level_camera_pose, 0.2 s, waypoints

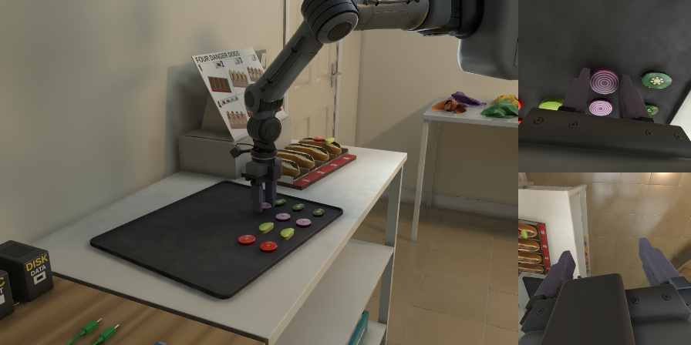R 719 6 1696, 0 100 0, 97 0 -24, 94. L 11 497 1212, 0 100 0, 66 0 75, 41. Base. Camera 529, 0 32 95, 100 0 0
R680501674500600500597500476094 L503624553500600500566500575041 B500500500

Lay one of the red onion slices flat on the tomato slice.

L504616557500600500566500575039
